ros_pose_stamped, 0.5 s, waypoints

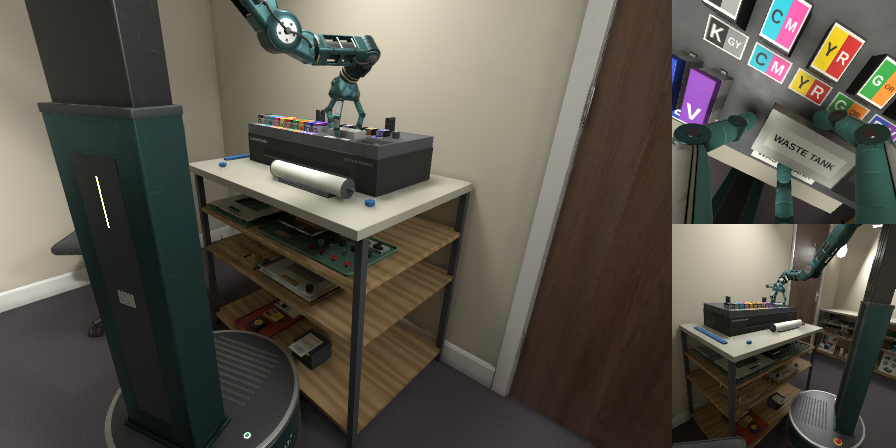R 511 -197 951, 4 9 -100, -39 -92 -10, 72, tips 0 -43 152, 39 22 152, -39 23 153. Base. Camera -582 -636 1107, 85 35 -38, 39 -92 2
pose: {position: {x: 0.5106, y: -0.1967, z: 0.9506}, orientation: {x: -0.979, y: 0.198, z: -0.013, w: 0.048}}
gripper: {position: 0.0724}
thumb: {thumb_x: 0.0000, thumb_y: -0.0434, thumb_z: 0.1521}
index: {index_x: 0.0389, index_y: 0.0224, index_z: 0.1522}
middle: {middle_x: -0.0391, middle_y: 0.0226, middle_z: 0.1526}
base: {forward: 0.0000, left: 0.0000, turn_left: 0.000}

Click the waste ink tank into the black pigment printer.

pose: {position: {x: 0.5084, y: -0.2020, z: 0.9766}, orientation: {x: -0.980, y: 0.197, z: -0.010, w: 0.038}}
gripper: {position: 0.0460}
thumb: {thumb_x: 0.0000, thumb_y: -0.0296, thumb_z: 0.1525}
index: {index_x: 0.0261, index_y: 0.0154, index_z: 0.1526}
middle: {middle_x: -0.0268, middle_y: 0.0152, middle_z: 0.1523}
base: {forward: -0.0001, left: 0.0000, turn_left: -0.001}
